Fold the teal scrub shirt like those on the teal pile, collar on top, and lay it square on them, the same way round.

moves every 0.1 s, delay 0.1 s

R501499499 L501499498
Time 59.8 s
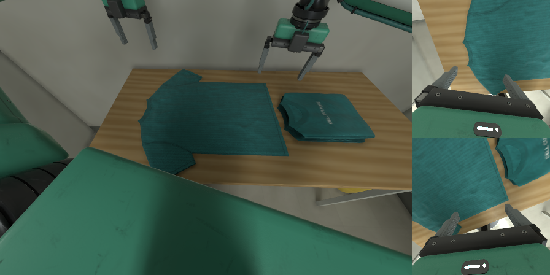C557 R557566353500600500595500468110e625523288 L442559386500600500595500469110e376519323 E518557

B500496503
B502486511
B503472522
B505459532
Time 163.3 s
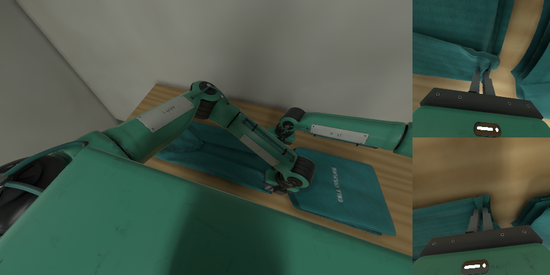C557 R583658339501600500595499468008e641562278 L568658289495600501595506468008e497580339 E518557

R492489500499500501500 L492489502500500500500
R490483502 L490484503500500499500
R489481503 L488481503500500498500
R487480503 L486480503
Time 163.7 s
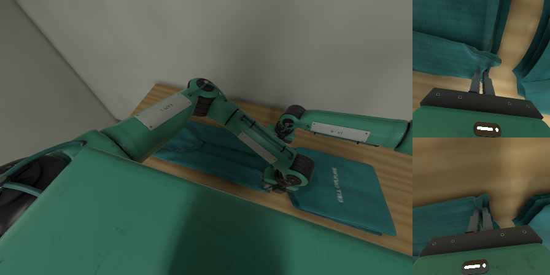C557 R581654339500600499595500468008e641561278 L566654289495600501595505468007e495578340 E518557

R485480504 L485480504
R484480505 L483480505
R482479505 L481479505500500499500
R479478506 L479479506e480485513
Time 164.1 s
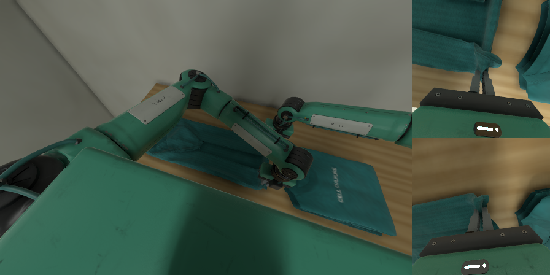C557 R576646341500600499595500468008e639558281 L560646291496600501595504468007e489573345 E518557

R477478507 L477478507e480484512
R476478508 L476478507e478485512
R476478508 L475478508e474487513
R473478508 L473477508500500499500e472487512
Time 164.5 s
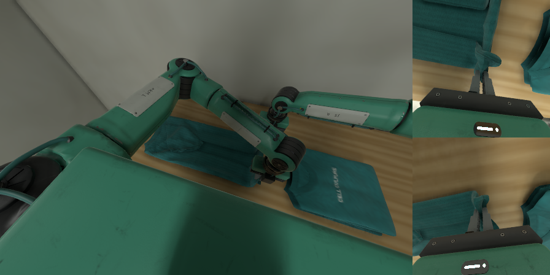C557 R567637344500600499595500468008e634554286 L551637294498600501595503468007e481567350 E518557

R472478508 L472477508e470485512
R472477509 L471477508
R472477509 L472477509499500500500
R473476508 L473476508
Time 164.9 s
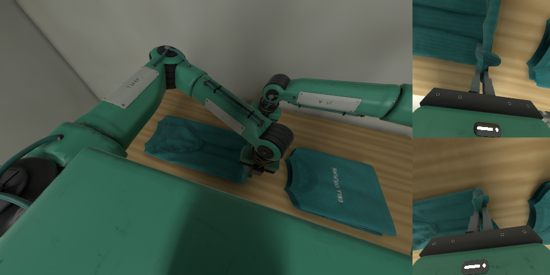C557 R557629347500600499595500468008e628550292 L542629297499600501595502468007e470560354 E518557

R474476508e481488514 L473476508500500499500
R475476508e478487515 L474476508
R475476508500500499500 L475476508500500499500
R475476507 L475477507
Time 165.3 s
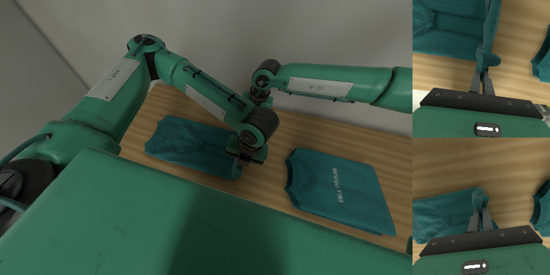C557 R547620351500600499595500468008e620544298 L530619301500600501595500468007e457554357 E518557

R476477507500499499500 L475477507499500499500
R477478507500499499500 L476478507
R478479507500500499500 L478478506
R480479507500500499500 L479479505500500499500
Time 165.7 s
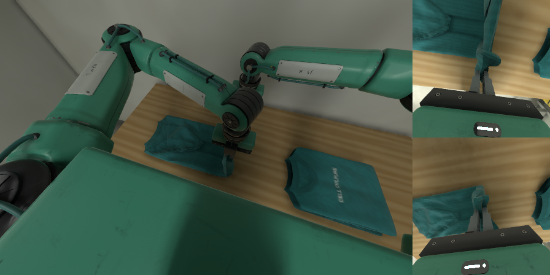C557 R537610354501600499595498468008e611539303 L520609304502600500595498468007e443549358 E518557

R481480506500500499500 L480480506
R481481505500500499500 L480482506
R482482505 L482483505500500500500
R484484505500500499500 L484484504
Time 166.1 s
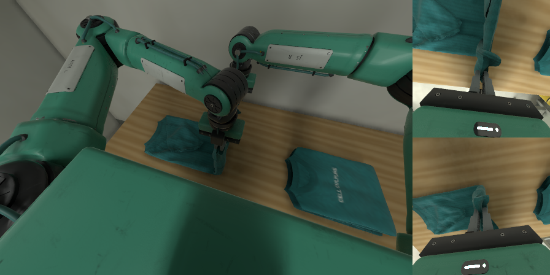C557 R527601358503600498595496468008e603536307 L511600308503600499595497468007e431545357 E518557

R485485504 L485484504500500499500
R487486504 L486486503
R488488503 L488488503
R493492501 L493493501
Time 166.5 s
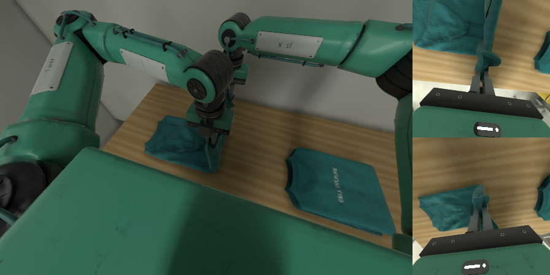C557 R521595360504600498595496468008e597533309 L504594310504600499595496468007e421542355 E518557

hold
R502499499500500500500
hold
L501499499499500500500
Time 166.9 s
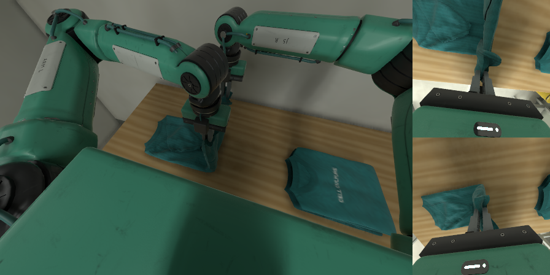C557 R519593361504600498595495468008e595532310 L502592311504600499595496468007e419542355 E518557

hold
hold
R501499498
hold
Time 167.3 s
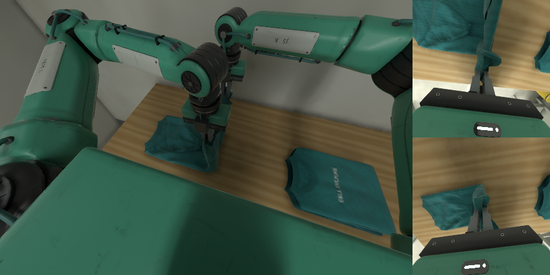C557 R519593361504600498595495468008e595532310 L502592311504600498595495468007e419542354 E518557

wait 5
R501499498
hold
R498501500500500499500 L497502499e495498498
R492505502 L492506501500500499500e487503496
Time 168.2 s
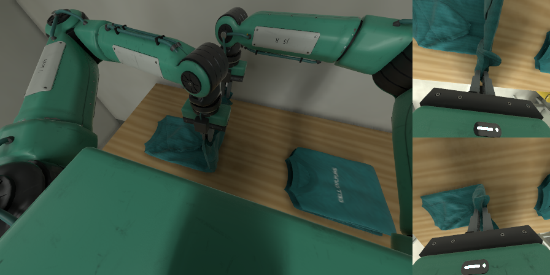C557 R519593360504600498595495468008e595532310 L502592311504600498595495468007e419542354 E518557

R487510503500500499500 L487510503
R483513504500500498500 L483513504500500498500
R482514505 L482514505
R482514504500500498500 L483514505499500499500
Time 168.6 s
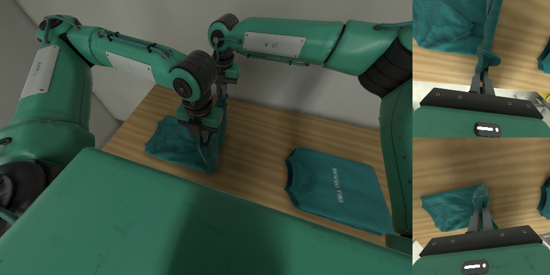C557 R514597362506600497594493468008e589534312 L497596312506600498595494468007e411545353 E518557

R485513504 L485513504499500499500
R487510504 L487512503500500499500
R491507502 L491508501
hold
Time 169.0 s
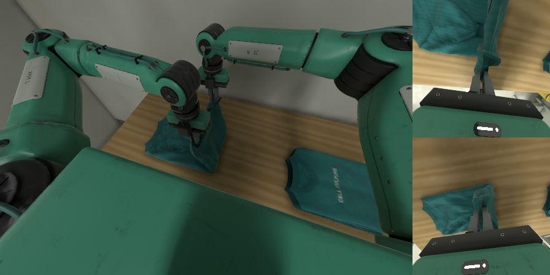C557 R508603364508600497594491468008e582538315 L491602315508600497594492468007e401550349 E518557

hold
hold
R501498499500500499500
L500499499
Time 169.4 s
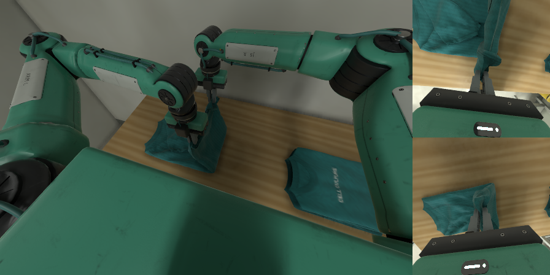C557 R507604365508600497594492468008e581538315 L490603315508600498594492468007e399551348 E518557

R500499498
hold
R504499498 L503499498 B500501501
R506499498 L505499498 B500502502
